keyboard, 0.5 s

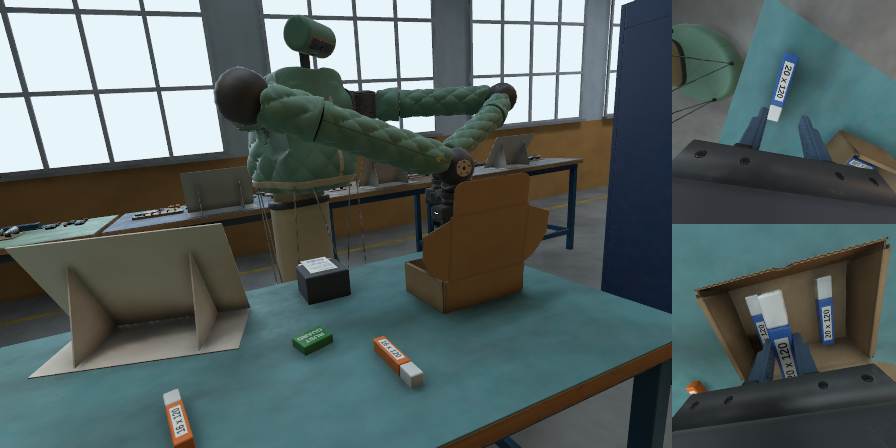R 272 291 849, 0 100 0, 93 0 36, 25. L 325 295 1132, 0 100 -1, 58 -1 -82, 43. Base. Camera 1203, -2 22 97, 100 10 0

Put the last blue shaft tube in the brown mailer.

R> s1 x25 L> a1 f33 w9 e2
